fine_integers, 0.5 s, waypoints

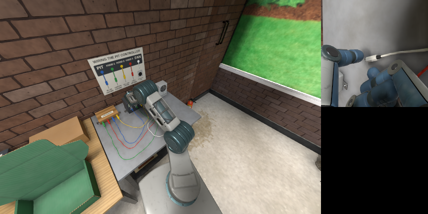R 669 -94 33, 17 -60 -79, 35 78 -52, 16, tips 0 -39 157, -16 0 125, 0 -4 146, 23 0 95. Base. Camera 15 132 738, 64 -27 -72, -39 -92 0
66885,-9404,3294,4120,27058,-8639,1609,0,-3874,15728,-1634,0,12478,0,-365,14610,2276,0,9544,0,0,0

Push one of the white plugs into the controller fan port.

66670,-9719,742,4018,27136,-8521,1400,0,-3876,15725,-1904,0,12115,0,-535,14473,2304,0,9865,30,0,5
